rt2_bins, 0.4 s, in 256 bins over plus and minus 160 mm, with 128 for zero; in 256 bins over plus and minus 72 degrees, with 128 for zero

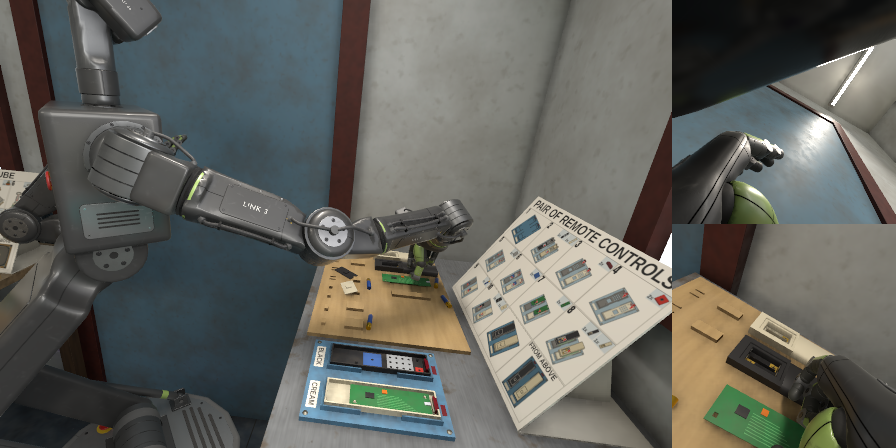R 624 -299 35, -14 11 -98, 65 76 0, 29, tips 16 17 107, 16 78 108, 6 43 74, -10 40 66, -21 39 60. L 219 148 263, 84 -24 49, 44 -24 -86, 96, tips 15 12 123, 21 -106 124, 4 -106 125, -13 -107 122, -28 -104 102. Base. Camera -18 -821 435, 56 76 -33, 81 -58 8

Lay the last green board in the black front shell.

0 123 131 114 128 128 128 177 128 128 128 128 128 128 128 128 128 128 128 128 128 128 128 128 128 128 128 128 128 0 128 128 128 128 128 128 128 128 128 128 128 128 128 128 128 128 128 128
